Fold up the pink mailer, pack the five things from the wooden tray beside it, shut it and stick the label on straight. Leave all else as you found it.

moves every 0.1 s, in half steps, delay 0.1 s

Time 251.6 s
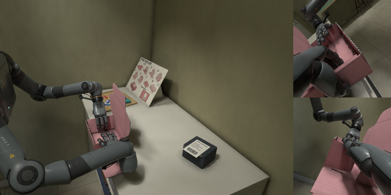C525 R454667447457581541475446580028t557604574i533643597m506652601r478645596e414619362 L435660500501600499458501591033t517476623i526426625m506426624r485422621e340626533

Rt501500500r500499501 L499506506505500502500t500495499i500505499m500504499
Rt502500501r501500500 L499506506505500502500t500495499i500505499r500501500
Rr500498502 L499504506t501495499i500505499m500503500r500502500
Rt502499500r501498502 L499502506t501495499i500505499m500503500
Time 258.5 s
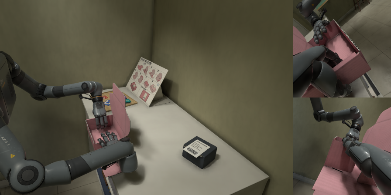C525 R454667447457580541475446580028t557604574i533643597m506652601r478645596e414619362 L434660502500600502458499591039t517481624i526425625m506425625r485425621e340625533

Rr501500500 L504502495502500501500t500501500i500499500m500499500r500499500
Rt499500500r501499501 L504502495t500507500i501494500m500494500r499494500
R499506497t499500500 Lt500501500i500499500m500499500r500499500
R502470486497502501500r501500500e501484474 L503500497502500501500t500507500i501494500m500494500r499494500
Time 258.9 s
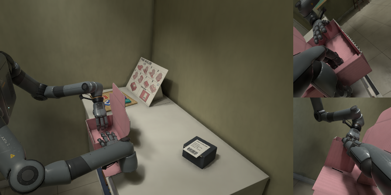C525 R454667447457581541475446580028t557604574i533643597m506652601r478645597e414619362 L435660501499600503458497591048t516485624i526421625m506421625r485421621e341625533

R505430469499504497500r501500500 L504504495i500495500m500495500r500495500
R509416451505512489500t501500500 L502522496
R507424435510520483500 L498538499
R510424425511524481500t501500500 L498528499
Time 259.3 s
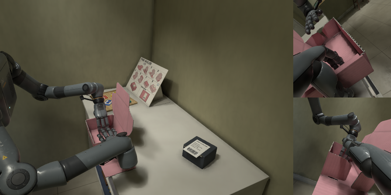C525 R456653439465582545477446581028t557603574i533643597m506652601r478644597e408613348 L435662500499600503458497591057t516491624i527417625m506416625r484416621e341626532

R513426422508522482500 L497528503i500498500m500498500
R517428422510520483500 Li500497500
R517432429509520484500t501500500e449466444 Lm500497500
R511458457504512491500e469476466 Li500496500
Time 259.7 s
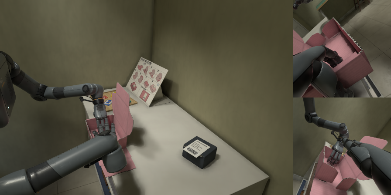C525 R459637422486582555483443580028t558603574i533643597m506652601r478644597e396606333 L435663500501600501458500591057t516491624i527417624m506417624r484415621e341626532

R507486485t501500500e492490490 Lm500496501
R506500501502500501500 Li500496500
Lm500496501
Rt499500500 Li500495501
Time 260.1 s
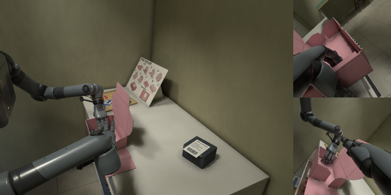C525 R459633419490582557484442580028t559603574i533643597m506652601r478644597e395605331 L435663500501600501458500591058t516491624i527417624m506416624r484415621e341626532

Rt508494504i499495505m500498502r500499501
Rt521468520i498487513m500488511r501494506 Lm500496502
Rt514438538i497472522m500477516r502486513
Rt482414546i497470521m500463520r503473519 Li500495500m500496501
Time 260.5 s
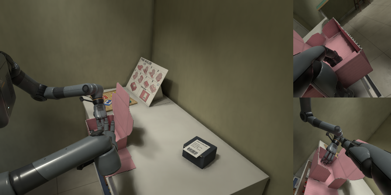C525 R459633419490581557484442580036t574588584i532635605m506646607r478641600e395605331 L435663500501600501458500591059t516491624i527416625m506416624r484415621e341626532

Rt441412532i498480513r502476516
Rt443438513i499489506m500479507 Li501494500m500495501
Rt467468500i499494503m500489502r501487505
Rt487487497
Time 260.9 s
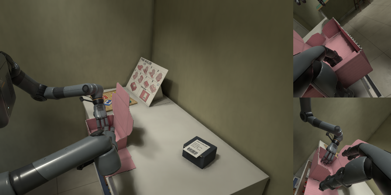C525 R459633418490581557484442580096t525495625i529610622m506611624r481615618e395605331 L435663500501600501458500591059t516491624i527416624m506415624r484415621e341626532

Rt494495498 Lm500495502
Rt495498499
R503506497502502501500t498503500i499493501m500497500r500496501 Li501494501
R505522489508510501500t499509502i499488501m500491500r501491501 L498526499
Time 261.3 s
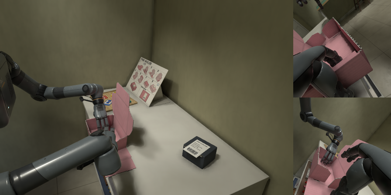C525 R459633418490581557484442580096t517487622i529606623m506607624r482608621e394605331 L435663500501600501458500591059t516491624i527416624m506415624r484415621e341626532

R505538478516518503500t500514502i499485501m500487500r501487500
R505544474520522505500t500513501i499494500m500487500r501489500 Li501493500
R505548474520524505500i500495500m500495500r501491500
R504548476520524505500m500495500
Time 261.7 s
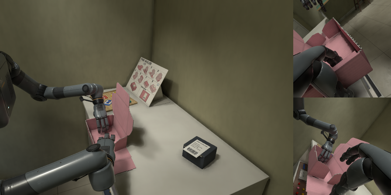C525 R460640414497574568497432574075t517502626i528592625m506593624r483594621e384612332 L435663500501600501458500591059t516491624i527416625m506415625r484415621e341626532

R504548477518522504500t500496499i500498500m500499500
R505558485514516502500t500502500i500495500m500495500e474530519
R507572490510510502500t500501500i500499500m500499500e489528524
R505584498i500501500m500499500e502528529 Lm500495501
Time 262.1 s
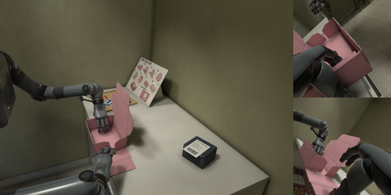C525 R460651410506564576508424564070t517502624i527588625m506590624r484591621e378620337 L435663500501600501458500591059t516491624i527416625m506415625r484415621e341626532

R505582504i500502500e509526528 Li501492500
R505552504e507516519 Lm500494501
R504518502e502504505
Re498498499
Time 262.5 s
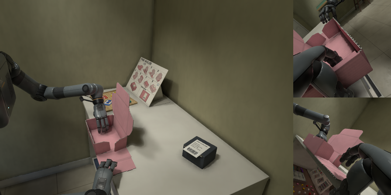C525 R461664410506563577509423563070t517504624i527589625m506590624r484591621e379623341 L435663500501600501458500591059t516491624i527416625m506415625r484415621e341626532

hold
Li501492499
R504504500
R505482502
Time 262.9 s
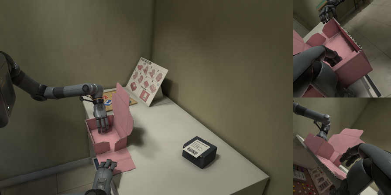C525 R461664410506564577509423563070t517504624i527589625m506590624r484591621e379623341 L435663500501600501458500591060t516491624i527415624m506415624r484415621e341626532

R507440503
R511430509494500499500e499470469
R518456519482500501500
R524484529472500503500 Li501492500m500495502
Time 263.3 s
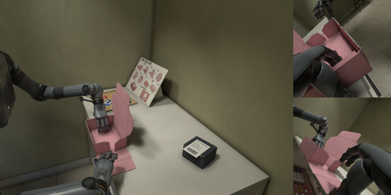C525 R462653412506569572509427568070t517504624i527589625m506590624r484591621e380618336 L435663500501600501458500591060t516491624i527415624m506415624r484415621e341626532

R530496531468500503500
R529500533466500502500
R531500534466500502500
R528500535466500502500
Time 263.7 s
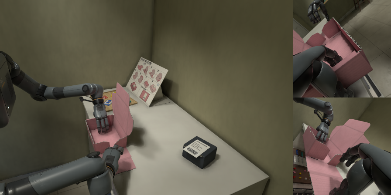C525 R468653419504585553510447584070t517504624i527589625m506590624r484590621e391609333 L435663500501600501458500591060t516491624i527415624m506415624r484415621e341626532

R526502534464500501500e561448497
R521508540471500500500e557460506 Li501493501
R515514555480500500500
R501520571489500500500
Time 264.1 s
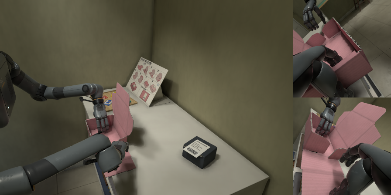C525 R471655428503594533510467594070t517504624i527589625m506590624r484590621e403602334 L435663500501600501458500591060t516491624i527415625m506415625r484415621e341626532

R486524579496502500500 Lm500495502
R476522573
R475510557 Li501494500
R480504535 Li501494499
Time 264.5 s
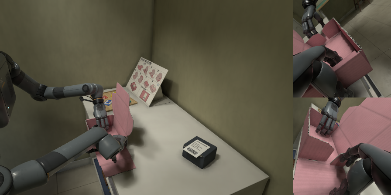C525 R466658443503595531511469594070t517504624i527589625m506590624r484590621e407605340 L435663500501600501458500591060t516491624i527415625m506415625r484415621e341626532

R493502516
R513500482
R532494440
R536486411 Li500498500
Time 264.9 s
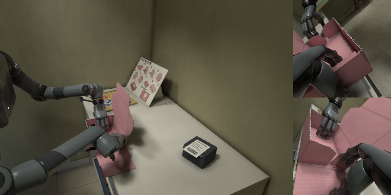C525 R468657439504595531511468594070t517504624i527589625m506590624r484590621e406604338 L435663500502600501458500591061t516491624i527411625m506416624r484415621e341626532

R525478406504498500500 Lm500493502
R509480421513498499500 Li500499500
R494488445524500500500 Li500500499
R486496459533500500500 Li500501500m500492502
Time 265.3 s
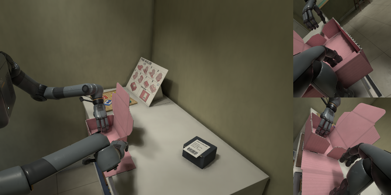C525 R470652422505591541510459591070t517504624i527589625m506590624r484590621e397602331 L435663500502600501458500591061t516491624i527412624m506416624r484415621e341626532

R478498462538500499500
R475498463538500499500 Li500502501
R475498463538500499500 Li500503501m500491503
R476508465538500499500
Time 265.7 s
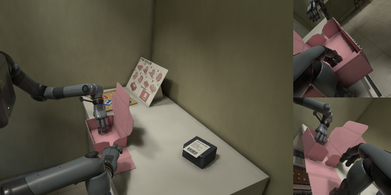C525 R464650414507576565509435575070t517504624i527589625m506590624r484590621e383612332 L435663500501600501458500591060t516491624i527412625m506416624r484415621e341626532

R478522470533500500500 Li500504500m500490502
R484550482522500501500e481536527 Li500504500m500490502
R495584496510500502500e503532532 Li500505500
R502580505e512528532 Lm500489502
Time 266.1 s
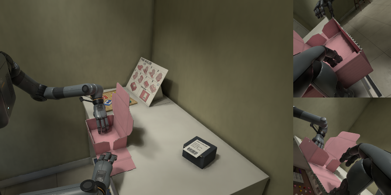C525 R461660410507564577509423563070t517504624i527589625m506590624r484590621e378621338 L435663500502600501458500591060t516491624i527412625m506417624r484415621e341626532

R502542505e508514517 Li499506500
Re503502503 Lm500488502
Li499507500
R504502502 Li499508500m500487502
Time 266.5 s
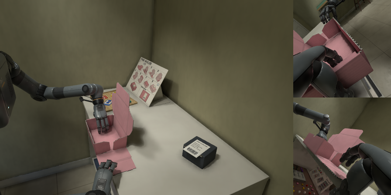C525 R461665410507564577509423563070t517504624i527589625m506590624r484590621e379623340 L435663500502600501458500591060t516491624i527413624m506417624r484415621e341626532

hold
R504502502500500500500 Li499508500
R505504502 Li499508500m500486502
R508504501 Li499508500
Li499508500
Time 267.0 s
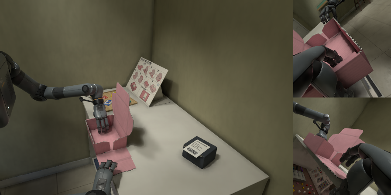C525 R461665410507563577509423563070t517504624i527589625m506590624r484590621e380623341 L435663500502600501458500591059t516491624i527414624m506417624r484415621e341626532

Li499509500m500485502
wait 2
R503502517 Lm500484502
R503502541 Li499508501
R504502550 Li499506501
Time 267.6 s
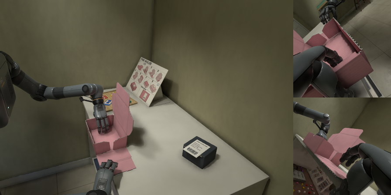C525 R461665413507563577509423563070t517504624i527589625m506590624r484590621e380624342 L436663500501600501458500591059t516491624i527417625m506414624r484415621e341626532

R505502542
R505482528496500500500 Lm500488501
R503456517491500500500e502474470 Li500505500
R501438512486500502500 Lm500489501
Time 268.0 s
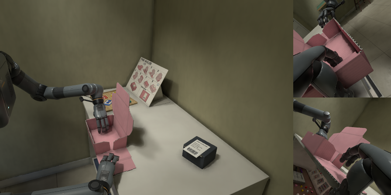C525 R462662421507565575509424565070t517503624i527589625m506590624r484590621e381622340 L436663500501600501458500591060t516491624i527417625m506412625r484415621e341626532

R501434518480500504500 Li500504499m500491501
R497436527477498503500t499500500 Li500503499m500492501
R492438532477498503500 Lm500493501
R490442537483500503500t499501500e526440466 Li500502500m500494502
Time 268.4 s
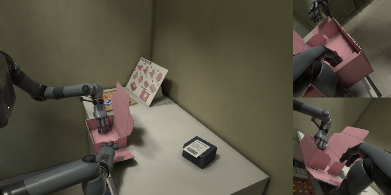C525 R460648425505576565510435576071t517503624i527589625m506590624r484590621e385610331 L436663500502600501458500591060t516491624i527417624m506411624r484415621e341626532

R486446540488500501500
R485452544 Li500501500m500495502
R483456547497500501500 Lm500496502
R481462551t501502500 Li500500501
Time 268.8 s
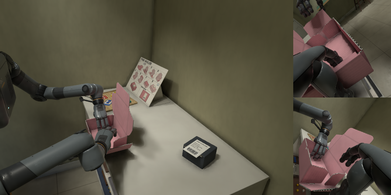C525 R456636433504581558511442580071t516503623i527589625m506590624r484590621e390601327 L436663499502600501458500591060t516491624i527417624m506411624r484415621e341626532

R480468555 Lm500497502
R476474557e530468501 Lm500498502
R476478557t501502500 Li500499500
R483486543 Li500498500m500499502
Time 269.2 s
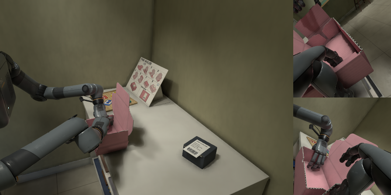C525 R450629445504582558511442581070t516503623i527589625m506590624r484590621e397594327 L436663500502600501458500591060t516491624i527418625m506411625r484415621e341626532

R495496520 Lm500500502
R502502505t501502500 Li500497500m500501502
hold
R514510480 Li500496500m500502502
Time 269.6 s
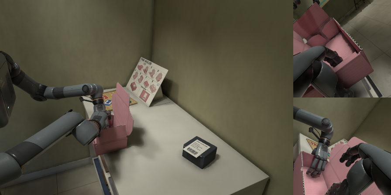C525 R448628448504581558511442581069t517504623i527589625m506590624r484590621e398593328 L436663499502600501458500591060t516491624i527418625m506412625r484415621e341626532

R530524448
R534532425t501500500 Li500496500m500503501
R531530415t501502500i500499500m500499500 Li500497500
R531526415t500502500r500495500e463518494 Lm500504501
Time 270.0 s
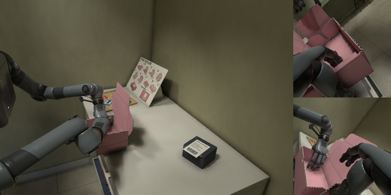C525 R454632436504581558511442581069t517505623i527589625m506590624r484590621e389600326 L436663499502600501458500591060t516491624i527416625m506412625r484415621e341626532

R533522416500498500500t500509500i500495500m500498500e475512497
R546520422500490500500t500519499i499490500m500495500 Li500496500m500504501
R560522430501480498500t501528497i499484499m500491499 Lm500505501
R570520437502474496500t499496500i500501500m500497500
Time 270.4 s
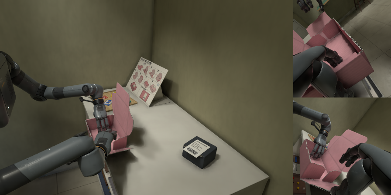C525 R462636418502581559506441580051t517517623i527582625m506587624r484586621e389604329 L436663499502600501458500591061t516491624i527416625m506412625r484415621e341626532

R573520441502474496500i500505500 Lm500506501
R555514457501482498500
R525508483500492500500t500492500 Lm500507501
Ri500501500
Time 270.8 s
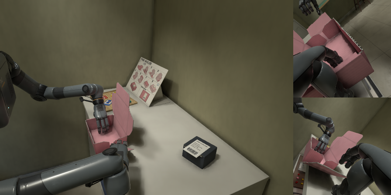C525 R474640407495579561492439579058t516510623i527584625m506585624r484586621e399607336 L436663499502600500458500591060t516491624i527416625m506413625r484415621e341626532

Lm500507501
Li500495500m500508501
hold
R504508502
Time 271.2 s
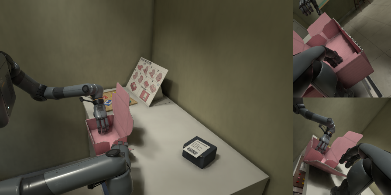C525 R474640407495580560492440579060t517509623i527585625m506585624r484586621e399607336 L436663499502600501458500591060t516491624i527416625m506413625r484415621e341626532

R503538503496500500500e503504503 Lm500509501
R501566507489500500500e507508508
R503576508487500499500e505514513
R501570507490500498500e504516515
